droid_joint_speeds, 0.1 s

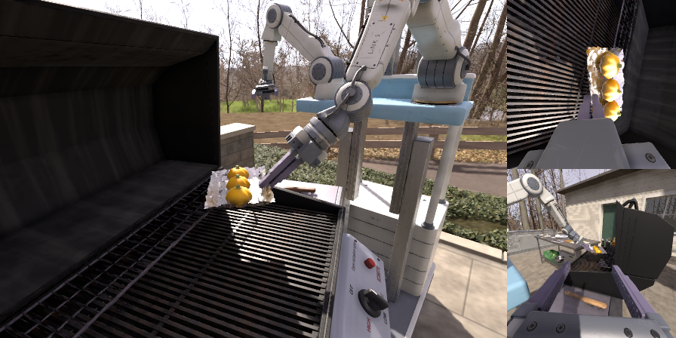R joints 94 42 128 46 93 12, 443 -363 287, 77 63 -7, 63 -77 -8, 80. L joints -8 51 97 -72 -27 134, 863 -4 145, 52 -51 -69, 50 -47 72, 3. Torso joints 899. Camera 1244 324 379, -67 -64 -36, -68 73 -4

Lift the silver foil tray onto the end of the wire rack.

[0.00, 0.00, 0.00, 0.00, 0.00, 0.00, 0.00, -0.10, 0.24, -0.57, -1.00, -0.33, 0.64, 0.93, 0.000]
